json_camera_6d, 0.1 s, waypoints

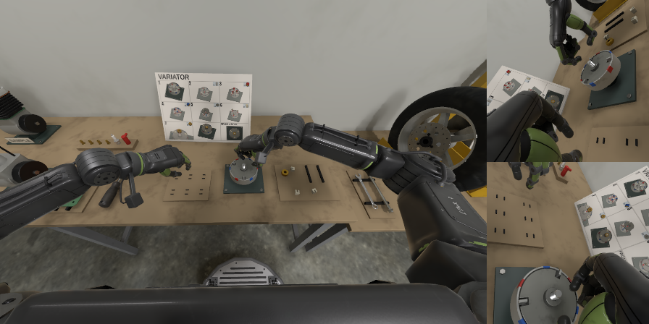R 19 3 591, -1 62 78, -81 -47 36, 19, tips 17 23 106, 17 71 108, 6 43 74, -10 41 64, -22 40 58. L -202 29 543, 8 35 93, -80 59 -16, 8, tips 15 -31 124, 15 -63 125, 6 -44 74, -10 -40 66, -21 -39 60. Base. Head -1 51. Camera 1352, 0 -62 -78
{"right": {"position": [0.019, 0.003, 0.591], "rotation": [-0.586, 0.628, -0.512, -0.810, -0.465, 0.356], "gripper": 0.019, "thumb": [0.017, 0.023, 0.106], "index": [0.017, 0.071, 0.108], "middle": [0.006, 0.043, 0.074], "ring": [-0.010, 0.041, 0.064], "little": [-0.022, 0.040, 0.058]}, "left": {"position": [-0.202, 0.029, 0.543], "rotation": [0.601, 0.730, -0.325, -0.795, 0.586, -0.156], "gripper": 0.008, "thumb": [0.015, -0.031, 0.124], "index": [0.015, -0.063, 0.125], "middle": [0.006, -0.044, 0.074], "ring": [-0.010, -0.040, 0.066], "little": [-0.021, -0.039, 0.060]}, "base": [0.000, 0.000, 0.000], "head": [-0.016, 0.897]}

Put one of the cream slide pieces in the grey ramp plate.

{"right": {"position": [0.109, 0.012, 0.571], "rotation": [-0.273, 0.749, -0.604, -0.962, -0.219, 0.163], "gripper": 0.021, "thumb": [0.017, 0.023, 0.106], "index": [0.017, 0.071, 0.108], "middle": [0.006, 0.043, 0.074], "ring": [-0.010, 0.040, 0.066], "little": [-0.022, 0.039, 0.060]}, "left": {"position": [-0.202, 0.029, 0.543], "rotation": [0.601, 0.730, -0.324, -0.796, 0.585, -0.157], "gripper": 0.008, "thumb": [0.015, -0.031, 0.124], "index": [0.015, -0.064, 0.126], "middle": [0.006, -0.044, 0.073], "ring": [-0.010, -0.040, 0.066], "little": [-0.021, -0.039, 0.059]}, "base": [0.000, 0.001, 0.000], "head": [-0.009, 0.893]}
